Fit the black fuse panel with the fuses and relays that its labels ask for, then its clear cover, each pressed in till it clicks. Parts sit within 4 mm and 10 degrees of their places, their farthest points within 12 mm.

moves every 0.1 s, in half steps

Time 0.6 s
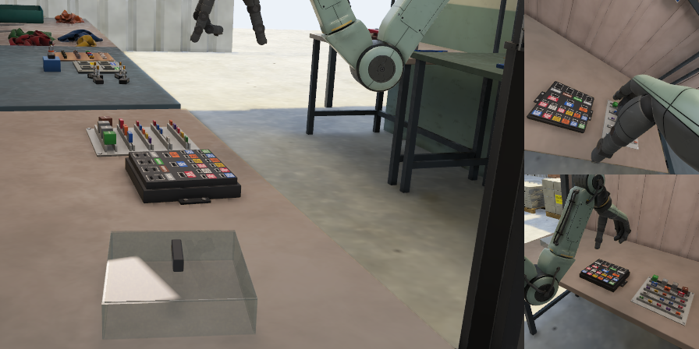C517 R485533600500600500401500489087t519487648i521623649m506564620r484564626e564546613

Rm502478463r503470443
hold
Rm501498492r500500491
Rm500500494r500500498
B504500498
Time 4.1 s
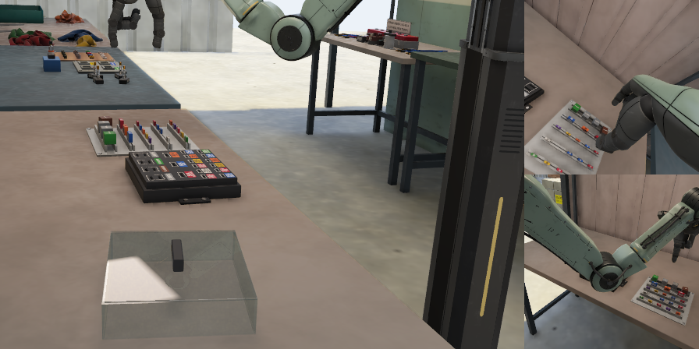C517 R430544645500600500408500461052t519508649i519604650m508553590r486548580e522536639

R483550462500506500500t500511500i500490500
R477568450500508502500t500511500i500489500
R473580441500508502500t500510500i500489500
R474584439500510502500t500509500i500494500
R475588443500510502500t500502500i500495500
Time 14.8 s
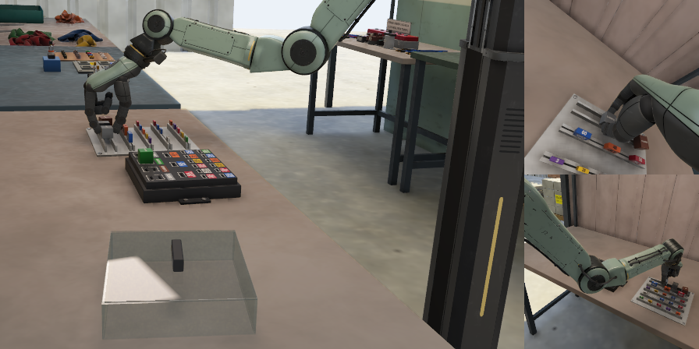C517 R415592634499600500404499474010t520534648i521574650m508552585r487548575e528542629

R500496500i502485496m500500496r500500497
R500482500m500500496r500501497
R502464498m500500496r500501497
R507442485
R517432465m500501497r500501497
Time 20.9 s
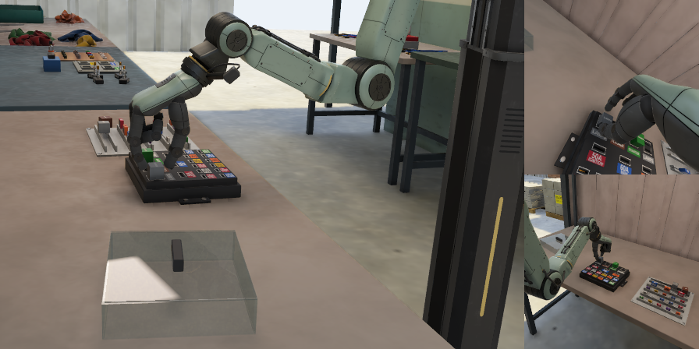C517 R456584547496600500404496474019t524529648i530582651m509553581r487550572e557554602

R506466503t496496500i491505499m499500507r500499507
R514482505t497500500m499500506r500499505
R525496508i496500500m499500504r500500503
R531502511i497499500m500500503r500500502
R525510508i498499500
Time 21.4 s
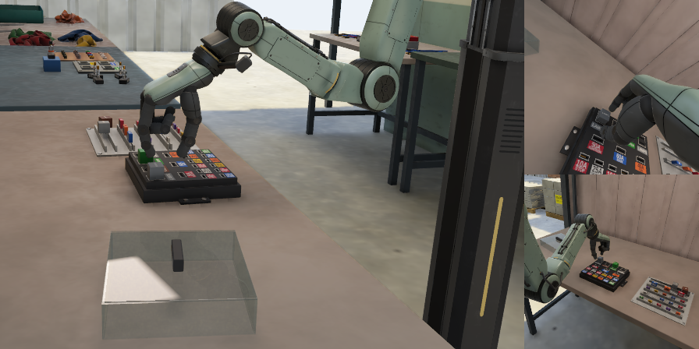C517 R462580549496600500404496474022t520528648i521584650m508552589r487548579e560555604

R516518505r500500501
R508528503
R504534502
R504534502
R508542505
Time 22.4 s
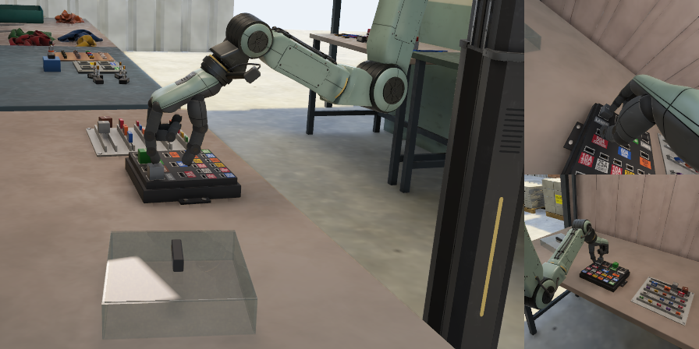C517 R464584550493600499404493474022t520528648i520585650m508553589r487548580e565556606

R492488503
R487484515
R478486544i500499500
R465494571
R454500584
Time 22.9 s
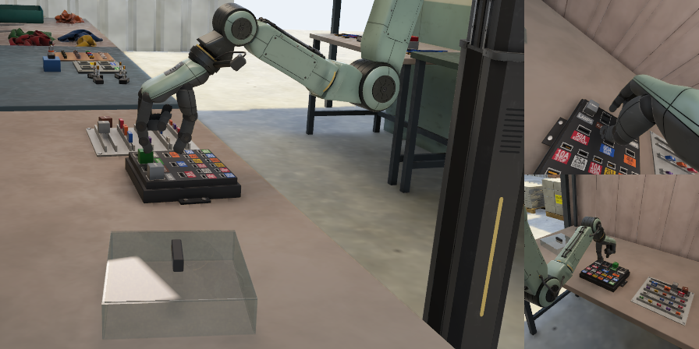C517 R457581561496600499404496473022t520528648i520585650m508553589r487548580e561555607

R449502588
R451500590
R453498590
R453500588500500498500
R451500588
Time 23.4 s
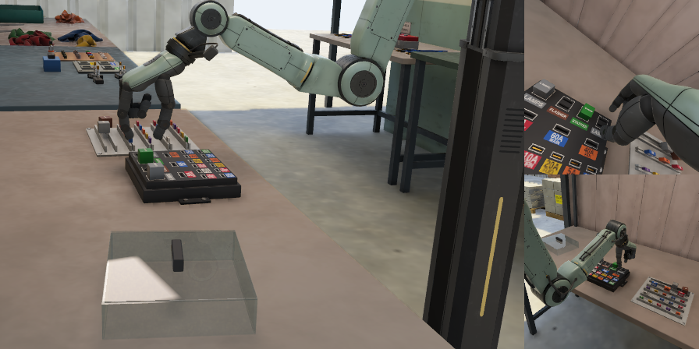C517 R444581586497600499404497473022t520528648i520585650m508553589r487548580e554554612

R451500590
R451500590
R453500590
R453498588
R451500588
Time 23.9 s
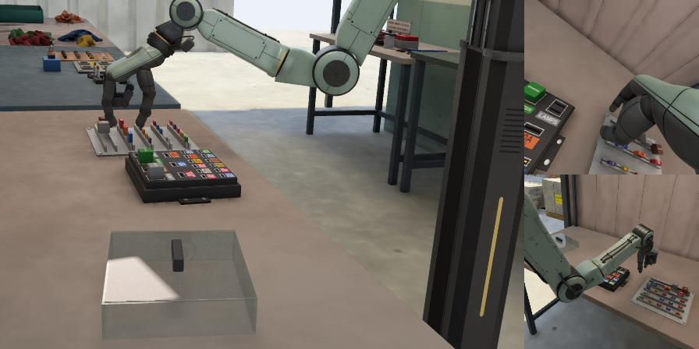C517 R431581610498600499404497473022t520528648i520585650m508553589r487548580e543550618

R451500588
R453500588
R453500590
R453500590502500500500
R454500586
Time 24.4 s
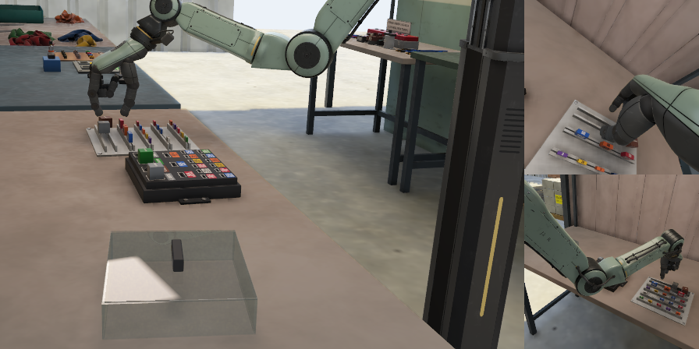C517 R419581632498600499404498473022t520528648i520585650m508553589r487548580e530543628

R458506578
R464510565500502500500
R478516540
R490518519
R497514506
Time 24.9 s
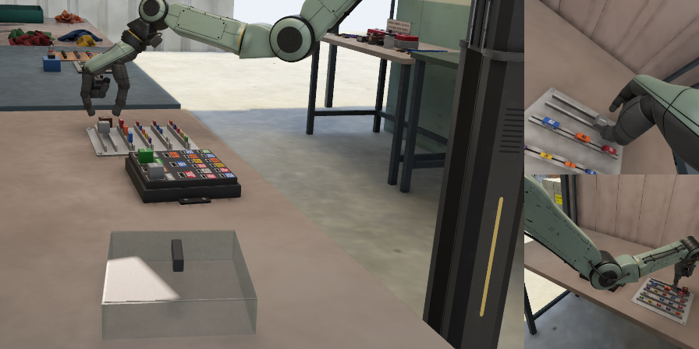C517 R411585647499600499404498474022t520528648i520585650m508553589r487548580e521536636

hold
hold
R502512496t499501500i500496499
R503526492t499504500i500493499
R501530494i500494500
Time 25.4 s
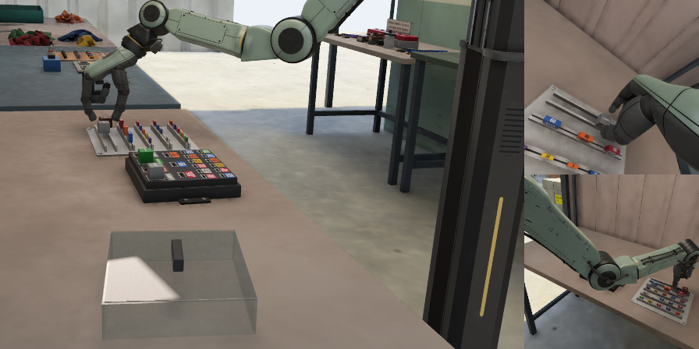C517 R411589647498600499404498474018t519530648i520580650m508553589r487548580e522536635

R500524496t500504500
R500516498t500504500i500496500
R500510500i501494500
Rt500504500
Rt500501500i500498500
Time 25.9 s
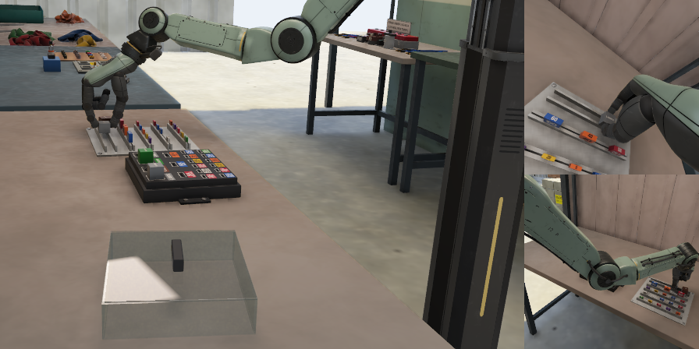C517 R411592646498600499404498474012t519533649i521576651m508553589r487548580e522536635

Rt501508498i501493497m500500498r500500498
Rt501513497i502488496m500500496r500500496
Rt501515496i502486495
Rt501515496i502486496m500500496r500500496
R500498498m500500496r500500497
R500484498m500500496r500500497
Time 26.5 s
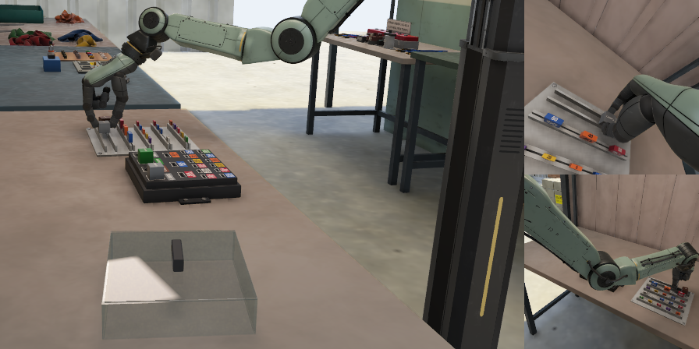C517 R411592646498600499404498474010t519535648i521575650m508553583r487548574e522537635

R502464498m500500496r500501497
R507442487
R517430469m500500496r500501497
R532444441
R542468418m500500497r500501497
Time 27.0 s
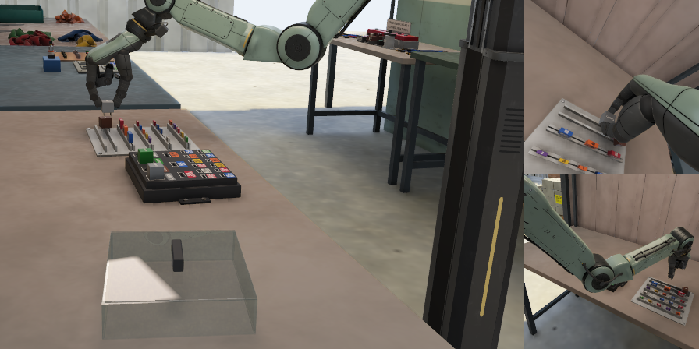C517 R416577637498600500403498474010t519535648i521575650m508553578r487550570e525539632

R547488406500500498500m500501497
R549496406
R549500404t502514496r500502499
R549502406
R549502406
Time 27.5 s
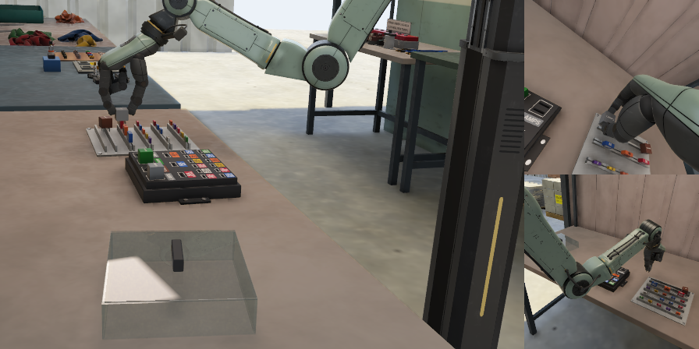C517 R429576611498600500403498474011t520535648i521575650m508554575r486552567e538548620

R549500406
R549500404
R549506408
R542518420
R532526435500500500500
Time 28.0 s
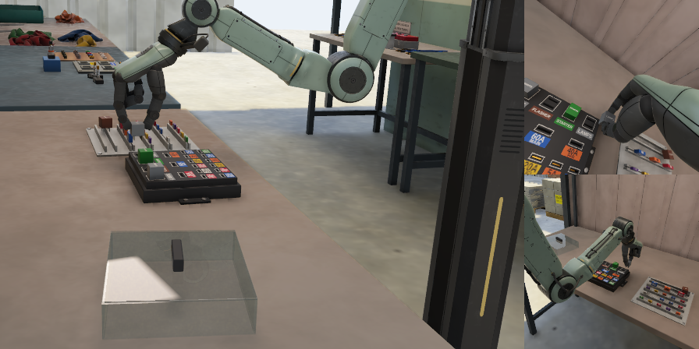C517 R442579587498600500403498474011t520535648i521575650m508554575r486552567e549552612

R520530462
R507528487
R502518498
R500506500498500500500
hold
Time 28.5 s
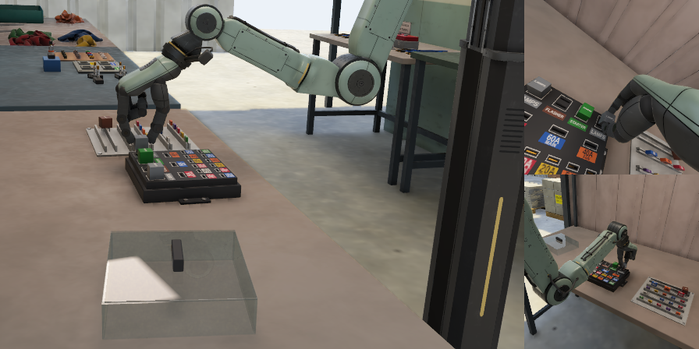C517 R444584584498600500403498474011t520535648i521575650m508554575r486552567e553554611

hold
R500502502500498502500
R500504502500498504500
R500506502500498504500
R500508500
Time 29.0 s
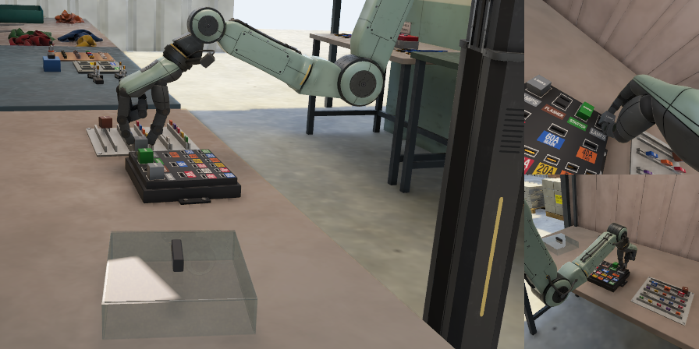C517 R443585584496600499404496473011t520535648i521575650m508554575r486552567e554554612

R502508500
R500508500
R500512500
R502514500
R502514500
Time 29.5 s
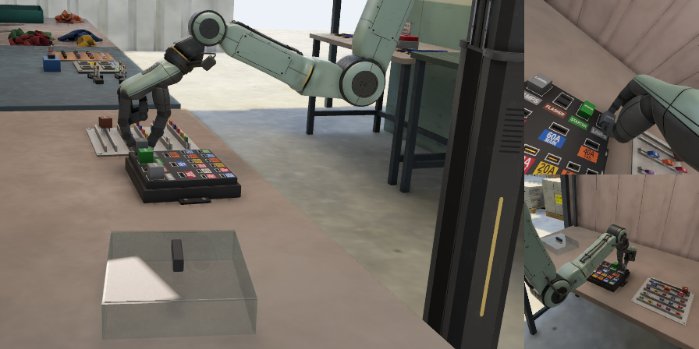C517 R444586584495600499404495473010t520535648i521575650m508554575r486552567e555554612

hold
hold
R502516502t502522494i504478492m500500501r500499500
R502520502t503528491i505472489
R502528502i505471489
R504536502t503528490
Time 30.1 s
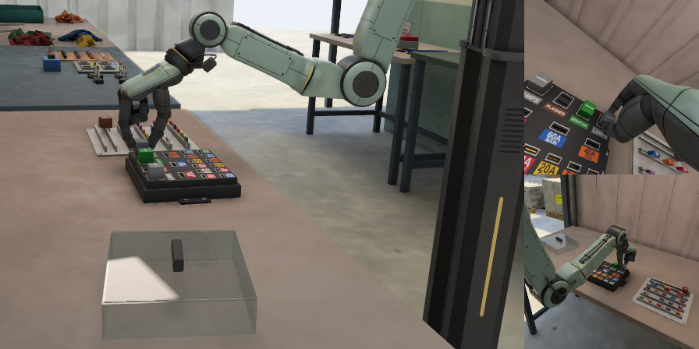C517 R444587584495600499404495473010t520536648i521575650m508554576r487551568e555554612

R504536502
R504540500
R502536500
hold
hold
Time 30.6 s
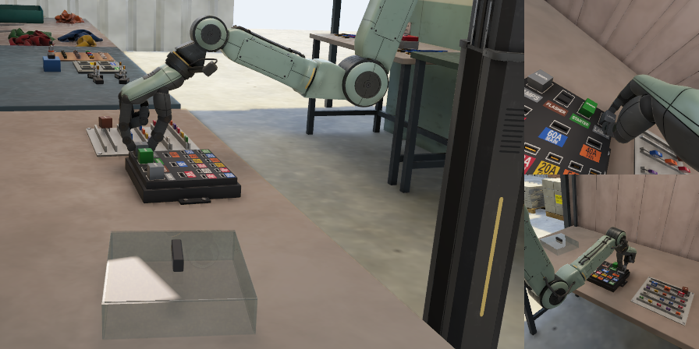C517 R444588584494600499404494473009t520536647i521575650m508554576r487551567e556554612

R502524500t501514496i502485495
R500514500t500501500i500499500
R498508500t500499500i500501500
R498500500
R498496500t500500499i500501500
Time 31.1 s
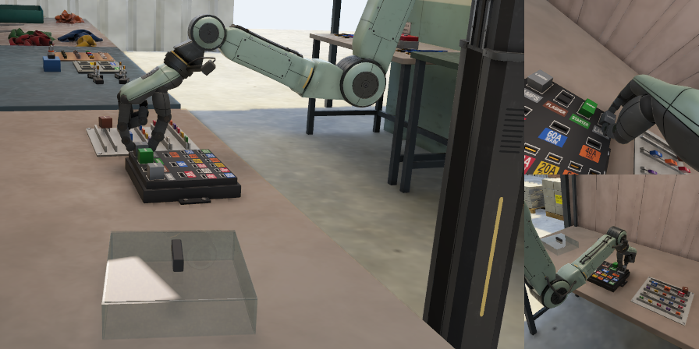C517 R444588584496600499404496473013t519534648i521577650m508554576r487551567e555554612

R498492500t500500499
R498482504t500496500i499505500r500500501
R493472515t500491501i499509500m500501504r500498506
R480472544500498500500t500491501m500499508r500499506
R467482573500494498500t500495501m500499505r500499506
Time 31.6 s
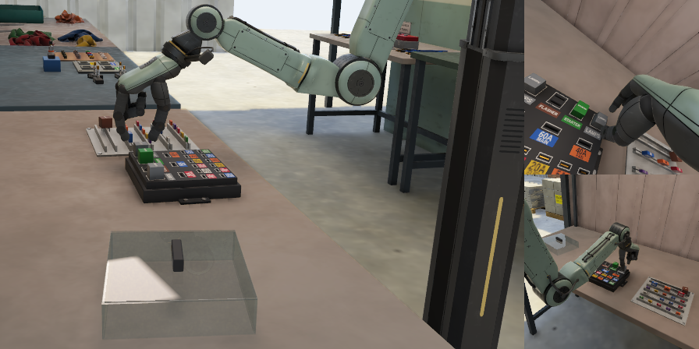C517 R442583588496600500404496472024t519526648i520585650m508554580r487550572e552554613

R457490592500494498500t500500501m500499505r500499506
R455498598500494500500r500499506
R454500600500492500500
R454500600500492498500m500500503
R454498600500494498500
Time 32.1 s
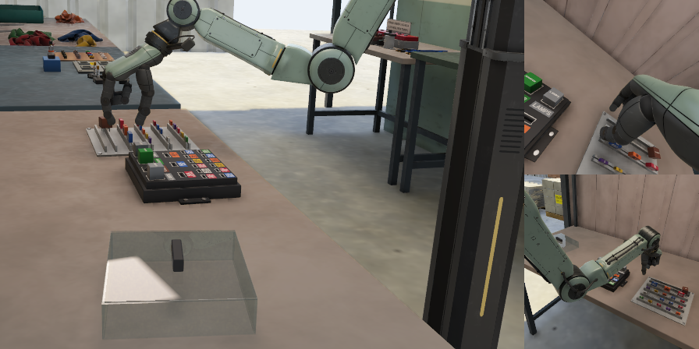C517 R429581615497600499406497465025t519526649i520587650m508553585r487549579e540549622

R455500598502494500500m500500503
R455500598502494500500m500500503
R454498600500494500500
R454498600500494500500
R455500596502494500500
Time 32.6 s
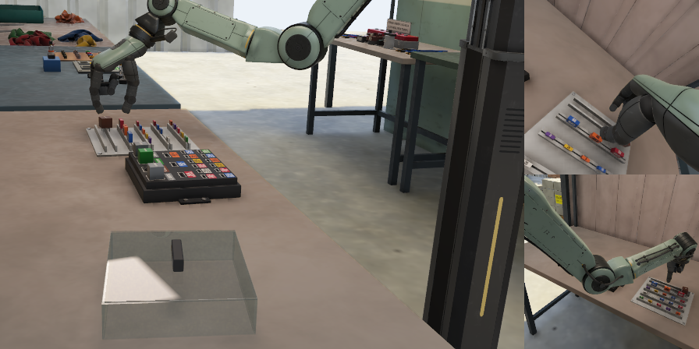C517 R417581642499600499409498459025t519526649i520587650m508553589r487549579e524538635

R459504589502494500500
R465510577502494500500
R477516550
R490518525
R497514508500500502500
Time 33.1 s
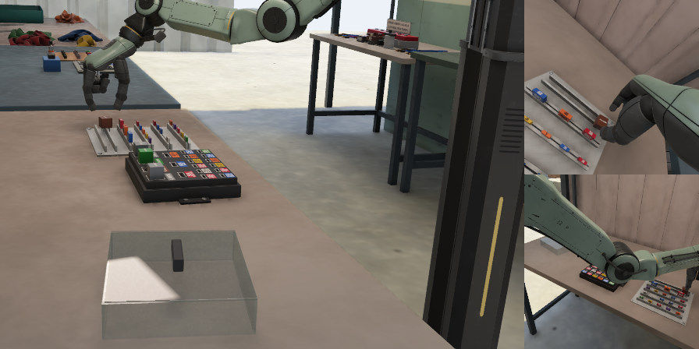C517 R409585660499600499410499456025t519526649i520587650m508553589r487549579e514526645

hold
hold
R500514496t500503500i500498500
R501526492t500506500i500494500
R503530494t500506500
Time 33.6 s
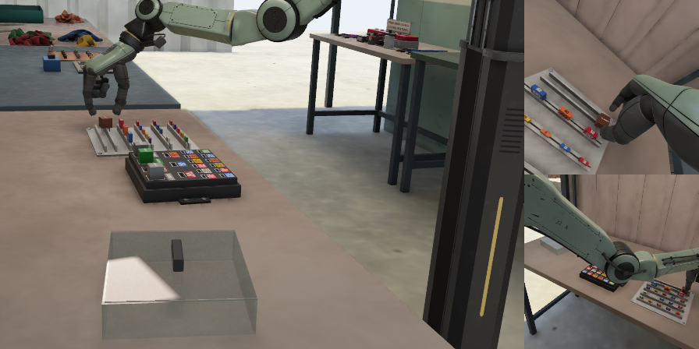C517 R409588659499600499410498456021t519528649i520585650m508553589r487549579e514526645

R502524496t500506500i500494500
R502516498t500505500i501494500
R500508500t500505500i501494500
Rt500505500i501494500
Rt500503499i500496499
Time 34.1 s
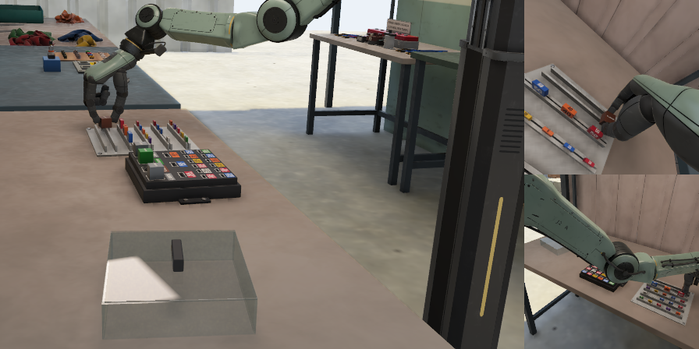C517 R409592659498600499410498456011t520535649i521577651m508553589r487549579e514527645

R500502500t501509497i501491497m500500498r500500498
Rt501515495i502486495m500500496r500500496
Rt501516495i502485495
Rm500500496r500500497
R500496500m500500496r500500497
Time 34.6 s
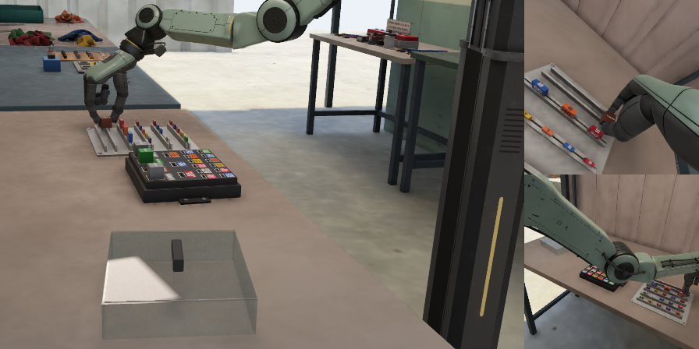C517 R409592659498600499410498456009t520536648i521576650m508553585r487549575e514527645

R500482500r500500497
R502464496m500500496r500500497
R508442483m500500496r500501497
R515430465
R526446438500502500500m500500497r500501497
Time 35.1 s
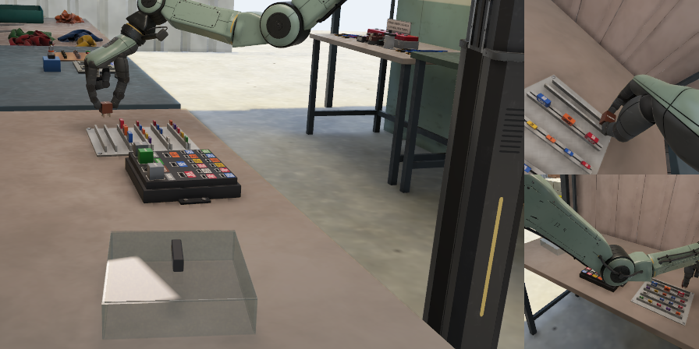C517 R411581655498600499410498456010t519536648i521576650m509553579r487550571e517530643

R536470415500504498500m500501497r500501497
R541488403500506498500
R541496401500506500500
R544502400498504500500
R544502400498504500500
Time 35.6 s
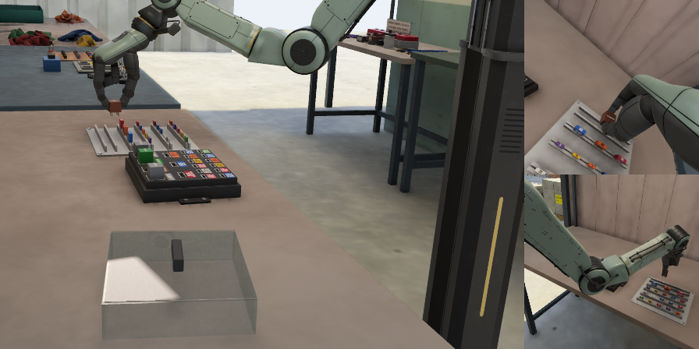C517 R421576630497600499408497460010t519536648i521576650m509554576r487551568e530543629

R544500400498506498500
R544500400500506498500
R543502402500504500500
R543502402498504500500
R543500402498504500500
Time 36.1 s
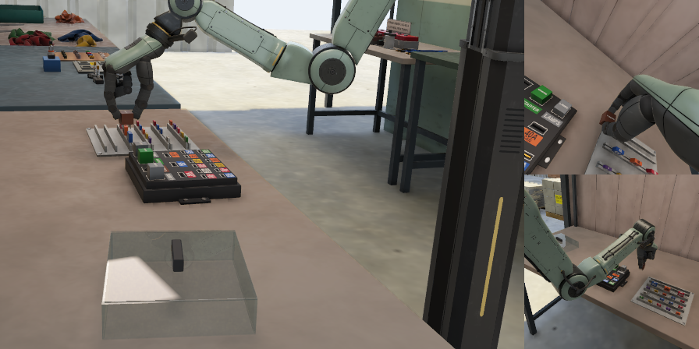C517 R433576603497600499406497465010t519536648i521576650m509554576r487551568e542550618

R543500402500504500500
R543500402500506500500
R543500402498506500500
R543502402498504498500
R541504403498504498500
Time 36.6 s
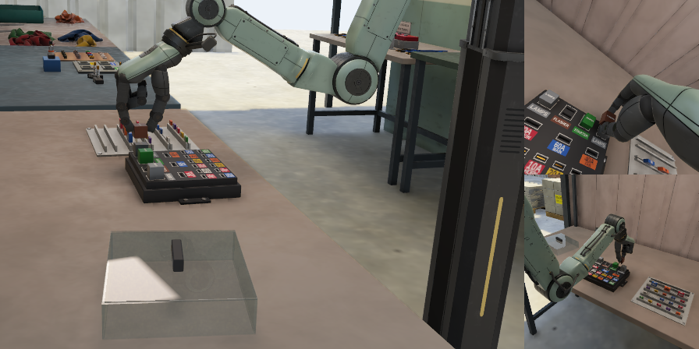C517 R446577575497600499405497470010t519536648i521576650m509554576r487551568e551553609

R536514413498504500500
R531526427500504500500
R520530456500502500500
R508528483
R502520498
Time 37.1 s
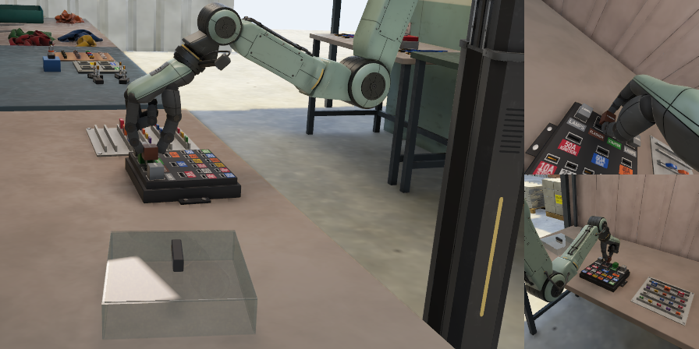C517 R452583559497600500404497473010t519536648i521576650m509554576r487551568e556554606

hold
R500500500
hold
hold
hold
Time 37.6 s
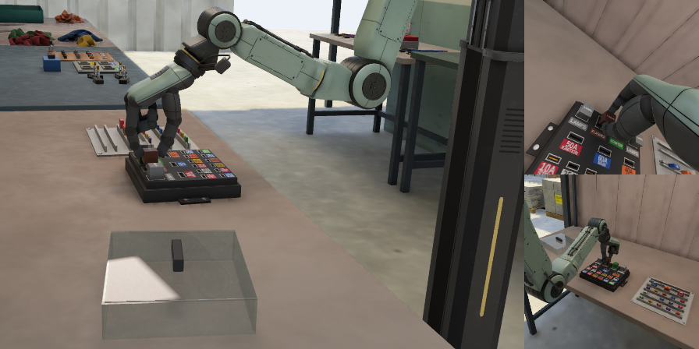C517 R452584559497600499404497473010t519536648i521576650m509554576r487551568e556554606

R500502502
R502504502500502502500
R502508500
R500508498
R500508500
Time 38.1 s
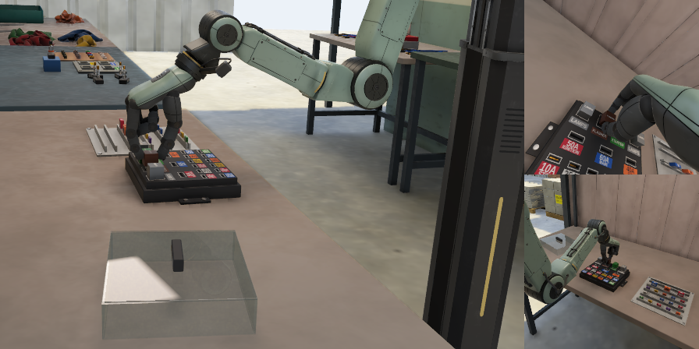C517 R452585559496600499404496473010t519536648i521576650m509554576r487551568e557554606

R500508500
R500512500
R502514502t502515496r500501499
R502514502
hold
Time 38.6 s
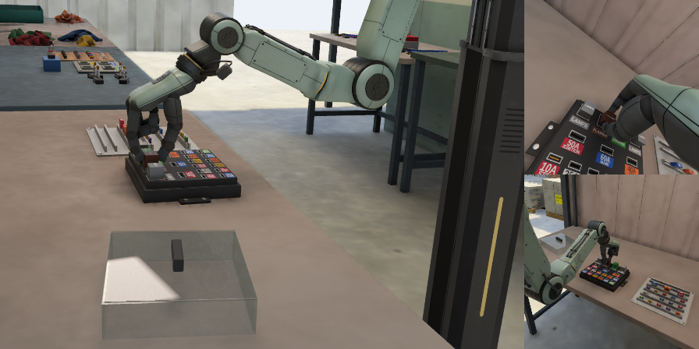C517 R453586560496600499404496473010t520536648i521576650m509554576r487552567e558554606

hold
R502516500t503523493i504478493r500500501
R502520500t504529490i505472490
R502526502i505471489
R504532502t504529490
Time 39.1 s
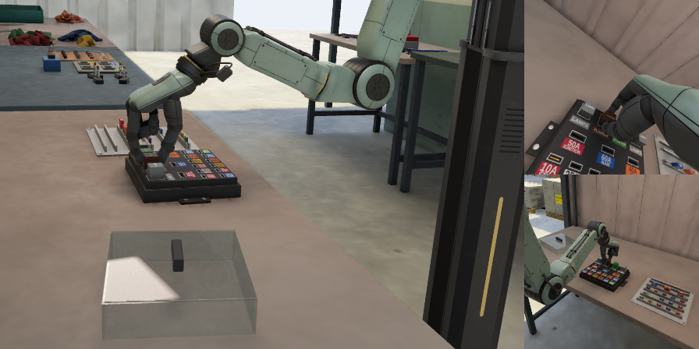C517 R453587559495600499404495473009t520537648i521576650m509554576r486552568e558555606

R504536502t503529490r500500499
R504540502
R504540502
hold
R504534502
hold
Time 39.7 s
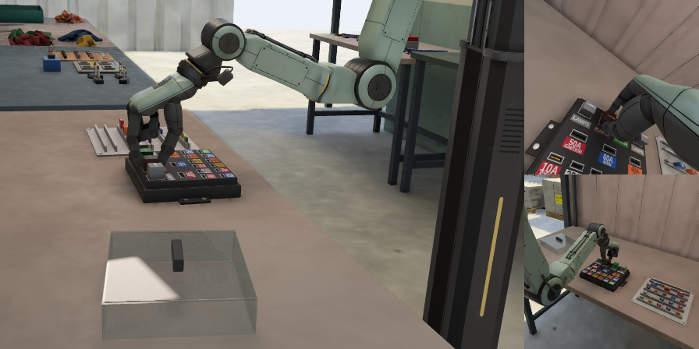C517 R453588560495600498404494473009t519537648i521576650m509554576r487552567e559555607

R504532502t503522493i504478492
R502524502t501507498i501492498
R500516500t500499500i500500501
R500508500i499500500
R498500500t500499500i500501500
R498494500
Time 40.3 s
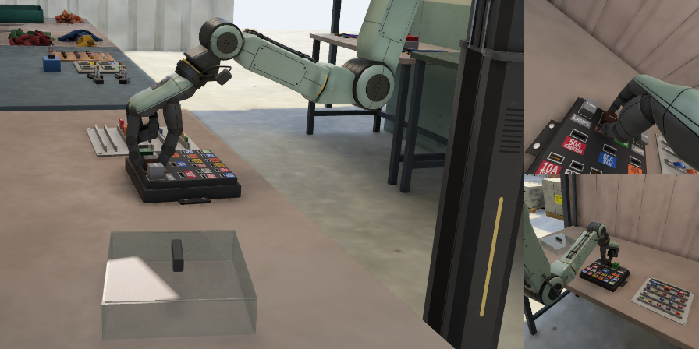C517 R453588559497600499404496473012t519535648i520578650m509554576r487552567e558555606

R500490500t500498500i500502500
R500480500t500495500i499506500m500499503r500499504
R500470500t500493500m500500507r500498506
R500480500t500495501m499500507r500499507
R500494500i500501500m499500507r500499507
